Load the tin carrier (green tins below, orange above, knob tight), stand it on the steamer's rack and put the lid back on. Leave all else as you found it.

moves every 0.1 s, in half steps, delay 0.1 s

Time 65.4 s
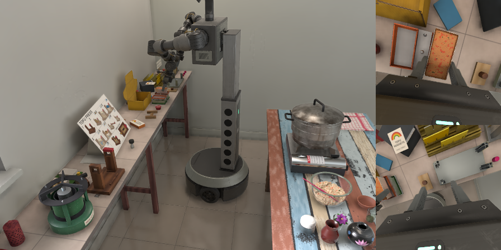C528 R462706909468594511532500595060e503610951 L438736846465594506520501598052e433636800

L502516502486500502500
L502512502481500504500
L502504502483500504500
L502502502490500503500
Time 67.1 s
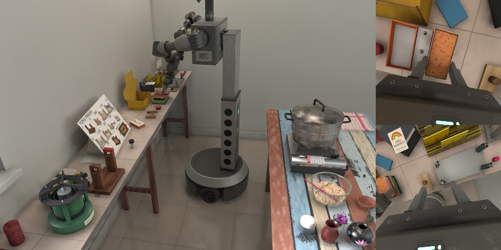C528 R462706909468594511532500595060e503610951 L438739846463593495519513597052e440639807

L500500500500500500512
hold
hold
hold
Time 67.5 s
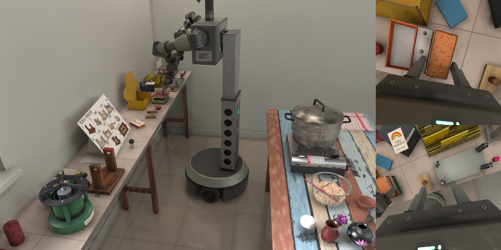C528 R462706909468594511532500595060e503610951 L438739846463593495519513597064e440639807

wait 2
L500490500
L500472500
L500448498
L497422496e480438497
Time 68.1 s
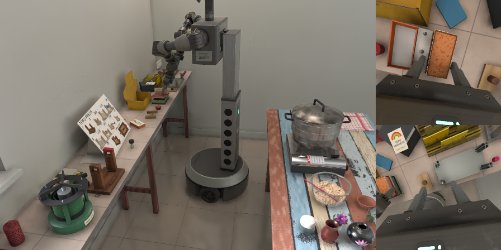C528 R462706909468594511532500595060e503610951 L438735846463593495519513597064e439636807

L490410485502500500500e473408493
L478410465e466390482
L465434439502500500500e459406460
L452464417e446442435
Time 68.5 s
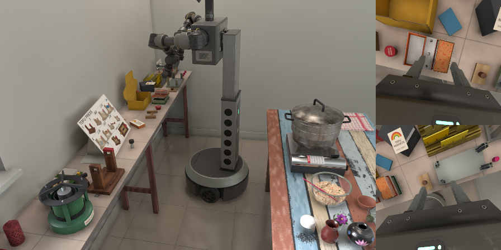C528 R463706909468594511532500595060e503610951 L435719842463593496519512597064e433617803

L444488402502498498500e440470414
L440502398502498498500
L440502398
L442500402502500500500e450502387
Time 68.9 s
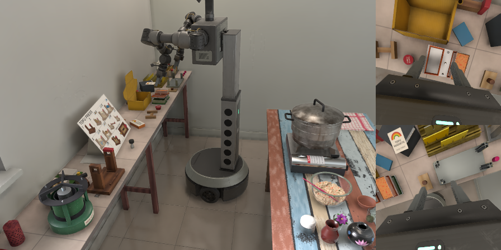C528 R462706909468594511532500595060e503610951 L424716823463593498518510598064e421613785

L444498402504500501500e455500379
L442500400
L442500400504500501500
L440500402e481504367
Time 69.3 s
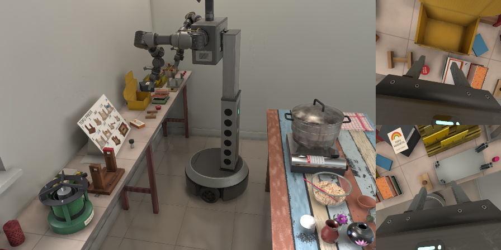C528 R462706909468594511532500595060e503610951 L413716804463593499518508598064e414613761

L440500400504498501500e490512356
L442500400e500512359
L444498402e510504370
L442498402504500501500e518500375
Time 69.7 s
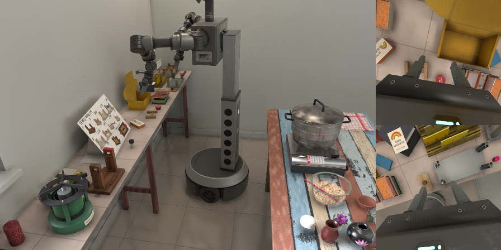C528 R462706909468594511532500595060e503610951 L401716784463593501518506598064e414614733

L442502400e526506372
L442502400504498501500e533508381
L440496404
L442500400504500502500
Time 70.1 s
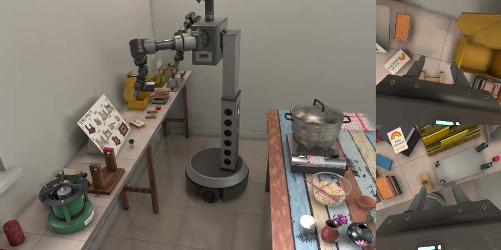C528 R462706908468594511532500595060e503610951 L390716765463593503517504598064e420615710

L444498402e544510407
L444498402504500501500e545512419
L445514406
L452538417502498500500
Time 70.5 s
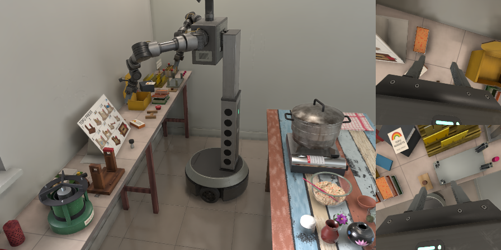C528 R462706909468594511532500595060e503610951 L378716745462593505517502599064e428617694

L463554439502498500500
L478562465
L490552485502500502500
L497534494
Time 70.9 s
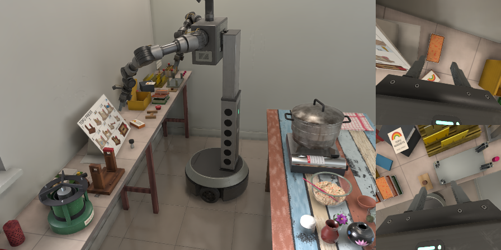C528 R462706908468594511532500595060e503610951 L372727734463593506516500599064e429623693

L500516498
L500504500500500500500
hold
hold
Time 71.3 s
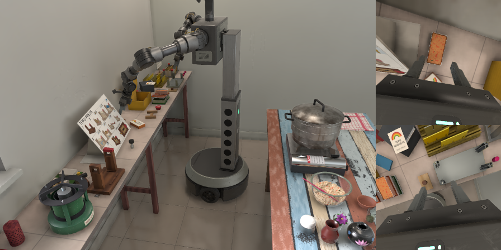C528 R462706908468594511532500595060e503610951 L371730734462592506516500599064e429625693

hold
L496512501500500500508
L490528501
L482548502
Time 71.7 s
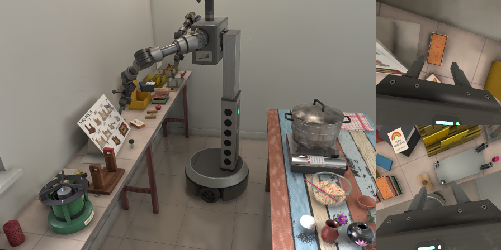C528 R462706909468594511532500595060e503610951 L371732734462592506516500599072e428626695

L475558503
L481560504
L490554503
L496544499
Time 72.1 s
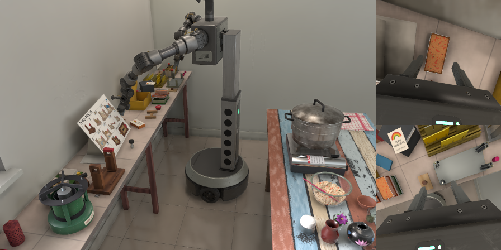C528 R462706909468594511532500595060e503610951 L367744734462592506516500599072e426634701

L500536500e496522520
L502526500
L500516502
hold
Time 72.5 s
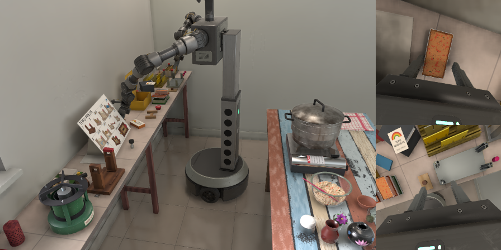C528 R462706909468594511532500595060e503610951 L367750734462592506516500599072e426638704

hold
hold
L500500498500500500476
hold
L500500500
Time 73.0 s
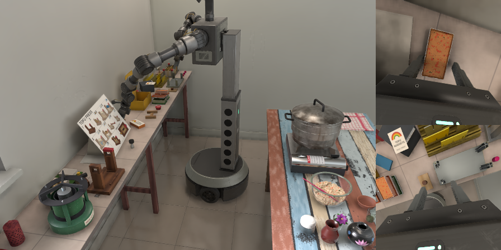C528 R462706909468594511532500595060e503610951 L367750734462592506516500599070e426638704

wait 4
L500498500500500500494
hold
hold
L500496500
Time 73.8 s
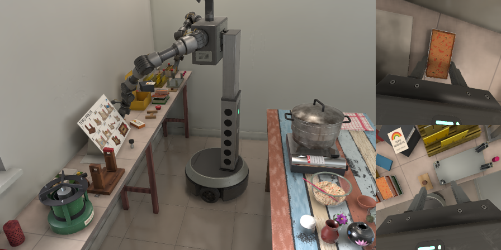C528 R462706909468594511532500595060e503610951 L367750734462592506516500599052e426638704

L500484500
L500468500
L500440500
L504418501
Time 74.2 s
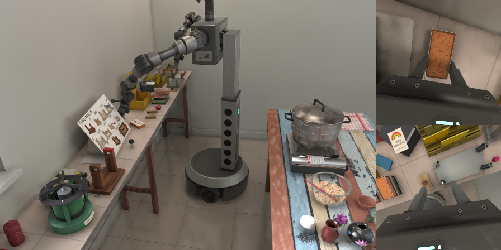C528 R462706909468594511532500595060e503610951 L367744734462592506516500599052e426634702

L505398507
L512400514
L529420538e502452486
L551450563500502500500e496468501
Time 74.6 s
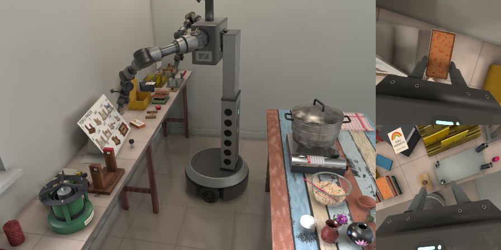C528 R462706908468594511532500595060e503610951 L369726737462592506516500599052e427623696

L564478583e488488519
L569490589e482498532
L571498592e476506543
L573500592e473508553
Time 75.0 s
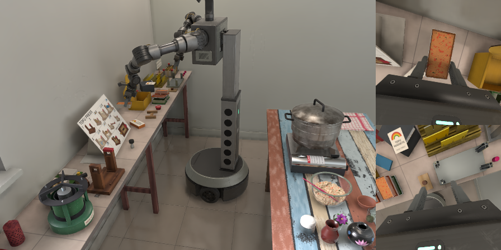C528 R462706909468594511532500595060e503610951 L382723754462592506517500599052e424622701

L571500590e472510565
L571498590500502500500e471508573
L569498589e470508581
L571500590e470510591
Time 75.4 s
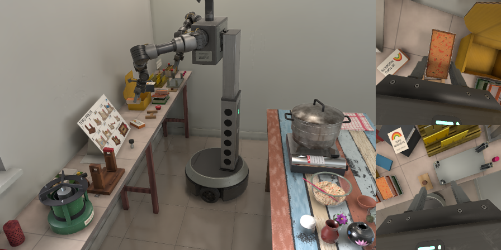C528 R462706908468594511532500595060e503610951 L396723772462592507518500598052e418624715

L571500590e475514604
L571498590500502500500e480514610
L571498590e485512619
L571498590e492510628
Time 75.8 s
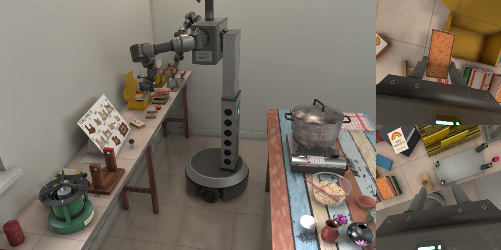C528 R462706909468594511532500595060e503610951 L410723789462592507518500598052e414626736

L571498590e500510631
L569498589e509510632
L572500588500502500500e518492641
L568500583e527488636
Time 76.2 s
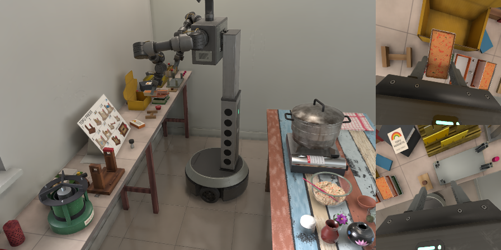C528 R462706909468594511532500595060e503610951 L424723807462592507519500598052e416627763

L552506565e528486610
L538514547e524492580
L521518525e520500549
L509516509e508506519
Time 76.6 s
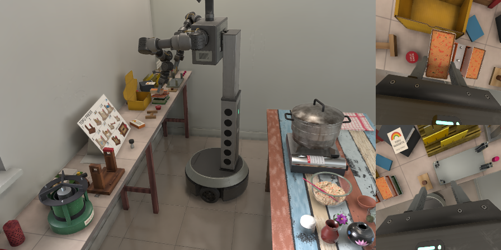C528 R462706909468594511532500595060e503610951 L432726818462592507519500598052e421626781

hold
L500502500
hold
hold
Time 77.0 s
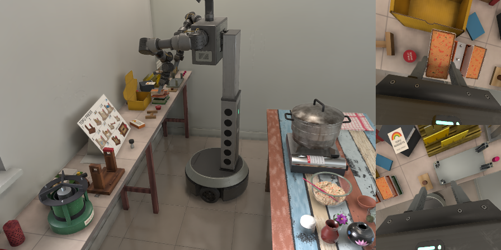C528 R462706908468594511532500595060e503610951 L432727818462592507519500598052e421627781

hold
L504508515
L504518529
L506528533
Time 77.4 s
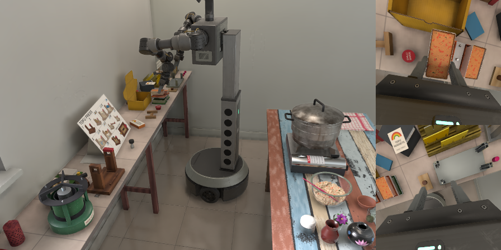C528 R462706908468594511532500595060e503610951 L433729820463592507519500598052e422628783

L503530523
L503530510
L500524500
L501520496
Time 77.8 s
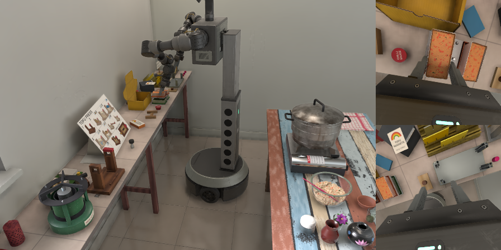C528 R462706909468594511532500595060e503610951 L433735824462592507519500598052e424633785

L501516496
hold
hold
hold
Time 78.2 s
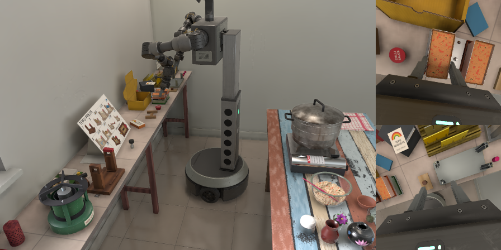C528 R462706909468594511532500595060e503610951 L433737823462592507520500598052e424635784

hold
L500500498500500500512
hold
hold
L500500500
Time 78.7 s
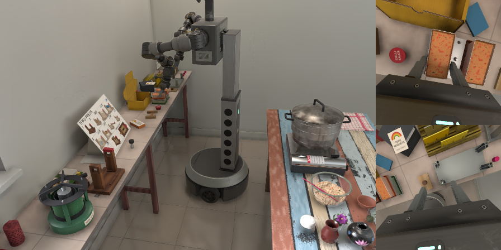C528 R462706909468594511532500595060e503610951 L433737823462592507520500598064e424635784

hold
hold
L500496500
L500482500
L501464496
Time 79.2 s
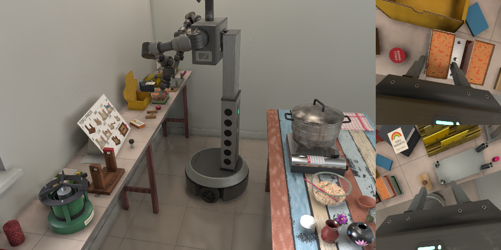C528 R462706909468594511532500595060e503610951 L433737823462592507520500598064e424634784

L497446479500498498500
L493440457
L487460424501496496500e468456437
L485484399501494494500
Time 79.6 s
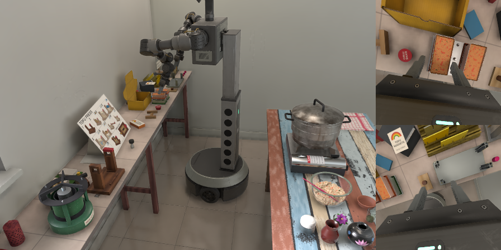C528 R462706909468594511532500595060e503610951 L433727818463593507519500598064e420626778

L480500385499494492500
L480502385499494492500
L480502385499494492500e482506357
L482502387499492492500e492514344
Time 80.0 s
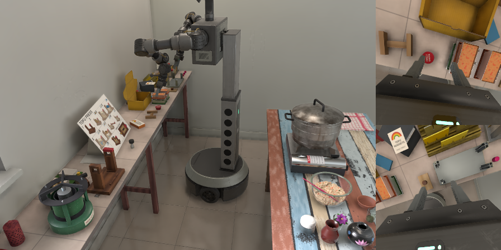C528 R462706908468594511532500595060e503610951 L429726795468594506514499599064e414625754

L482502385499494492500e504510337
L482502385501494492500e518498341
L482500385501494492500
L482500385501492492500e546498341
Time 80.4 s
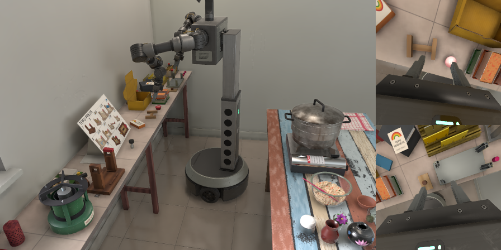C528 R462706909468594511532500595060e503610951 L425726773473596504510498600064e417625722

L482500387499494494500e558504346
L482502387499494494500
L480502385499494492500
L482502387501494492500
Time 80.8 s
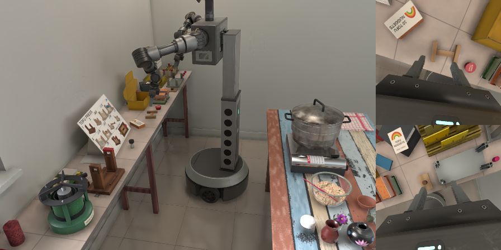C528 R462706908468594511532500595060e503610951 L422727750477597503505498600064e429625693

L480500387501494494500
L480500387499494494500
L482500387499494492500
L482500387499492492500e564482440
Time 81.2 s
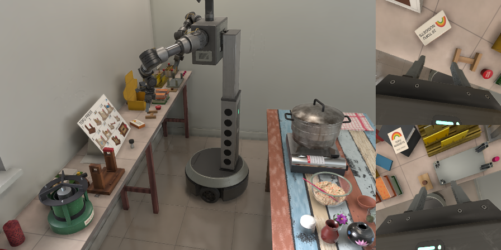C528 R462706908468594511532500595060e503610951 L418727728482598502501498600064e444622675

L482500385499492492500e559482449
L482502387499494494500e551486460
L482502387499494494500
L482500387499494494500
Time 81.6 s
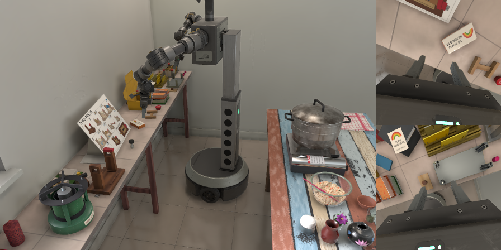C528 R462706909468594511532500595060e503610951 L414727705488599501496498600064e455619667

L480500387499492492500
L482502387499492492500
L482502387499494492500
L482500387499494494500
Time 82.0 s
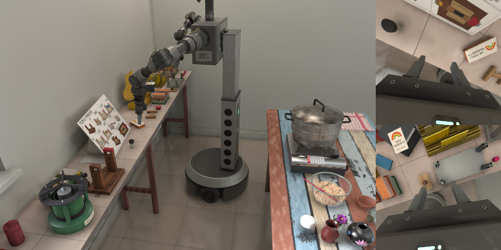C528 R462706908468594511532500595060e503610951 L411727682493600501491499600064e460619664

L480500387499494494500
L481500393499494494500
L485500409499494494500
L487500428499496496500
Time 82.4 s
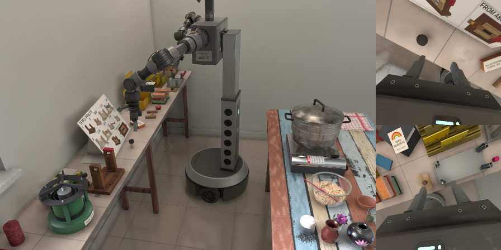C528 R462706908468594511532500595060e503610951 L407727660498600500488499599064e457621665

L492500453
L495500473500498498500
L500498488
hold
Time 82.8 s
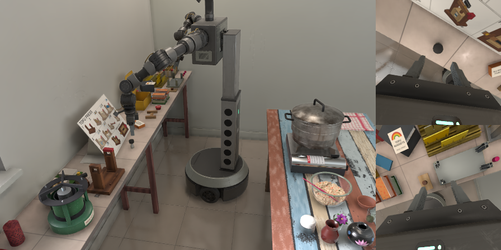C528 R462706908468594511532500595060e503610951 L405727652500600500486499599064e455622667

hold
hold
L494516499498500500492
L486534498
L480554497
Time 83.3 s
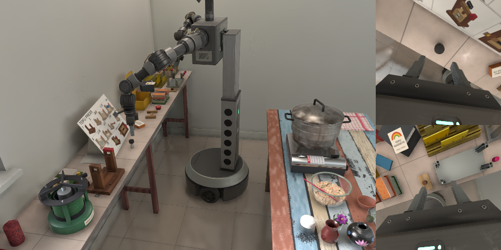C528 R463706908468594511532500595060e503610951 L405729651500600500486500599061e452624669

L478564495
L486562496
L494550497
L500532500500500502500
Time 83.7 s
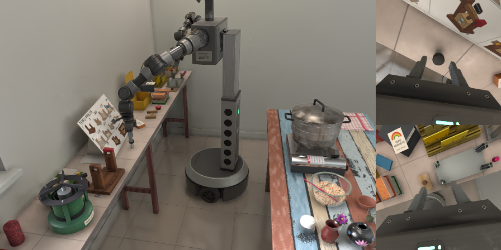C528 R462706909468594511532500595060e503610951 L401741651501600500486500599056e446633676

L502520500
hold
hold
L498500502
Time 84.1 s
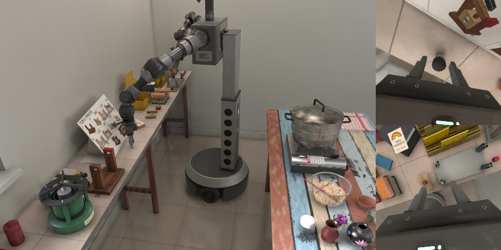C528 R462706909468594511532500595060e503610951 L402745651500600500486500599056e446636677

hold
hold
R502504486499492506500 L502500500500500500460
R504508470498486514500 L500500500500500500460
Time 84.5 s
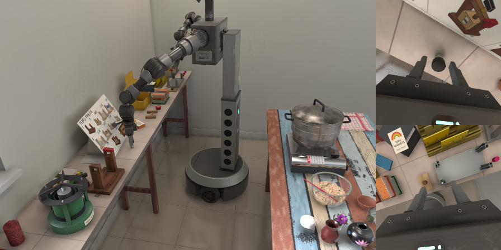C528 R462706908467594511532500595060e503611951 L401745651500600500486500599056e446636677

R508514453497478520500 L500498500500500500460
R509516445497474524500 L500496500500500500460
R510516441497472526500 L502484500500500500467
R512516439497472526500 L500466500
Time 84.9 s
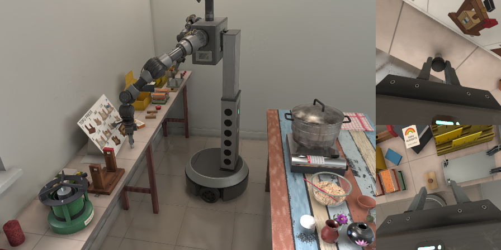C528 R463709899454589504517504599060e508621954 L401744651500600500486500599030e446635677

R512514437497470526500 L500438500
R512516437496470528500 L502416502
R511512443496472528500 L503402506
R513512447497472526500 L506398517
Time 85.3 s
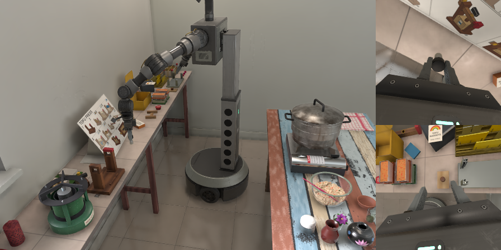C528 R466712886440580492496507600060e528642957 L401732651500600500486500599029e450624671

R511510447496472528500 L508416545
R507512444496472528500 L513444576
R507512444498472528500 L516474599
R510512441498472530500e542560469 L518490611
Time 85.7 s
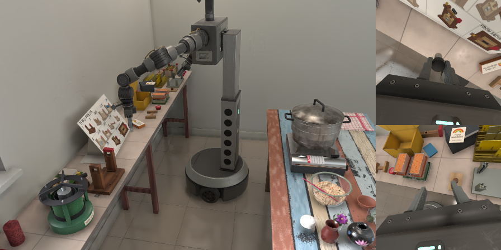C528 R468715876431569478476507597060e544659952 L403717661499600500486500599029e458617665

R512514439496472530500e532552472 L520498615
R511514443497474526500 L520500615e491494505
R510510453497478522500 L519500617502498500500e476496513
R508506467498484516500 L520500615
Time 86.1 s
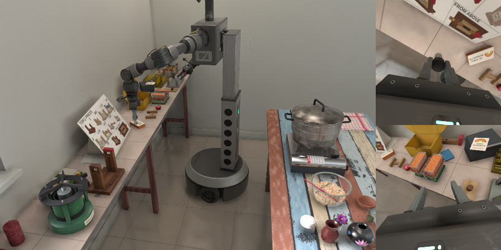C528 R470718864425555464458502591060e549668947 L407716684499600499485500599029e456617666

R507504479499490510500 L522500614
R504504486499494506500 L520500613
L520500615
R500500498 L519500617e444500545
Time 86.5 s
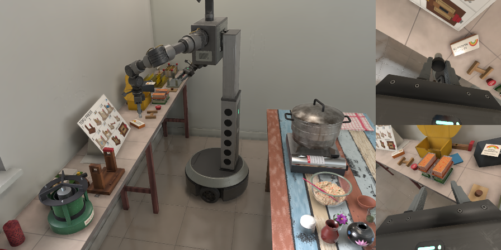C528 R471718860424550459452500588060e550669946 L411716706499600500485500599029e449617671

L520500615e439500555
L520498615e436498562
L522500616500498498500
R500500500 L520500613
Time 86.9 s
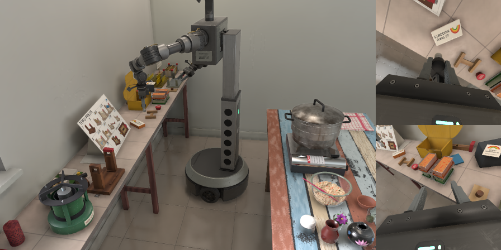C528 R471718860424550458452500588060e550669946 L415716729499600500485500599029e436617683

L520500613
L520498613
L522498614
L520498615e446504606
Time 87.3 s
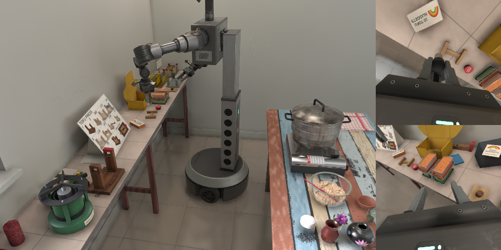C528 R471718860424550458452500588060e550669946 L419717752500600500484500599029e424620701

L520500615
L520500613
L520500613
L520498613
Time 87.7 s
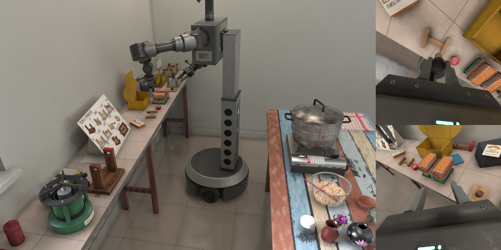C528 R471718860424550458452500588060e550669946 L423717774500600500484500599029e416621723

L520498613502498500500
L522498616e489502618
L520500615
L520500615
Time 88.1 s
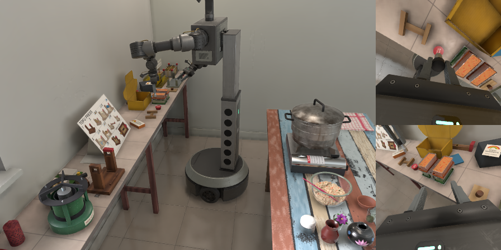C528 R471718860424550459452500588060e550669946 L427717797500600500483500599029e413622747

L520500613e511496620
L520498613e517480621
L518498611e524484616
L520500609500498500500
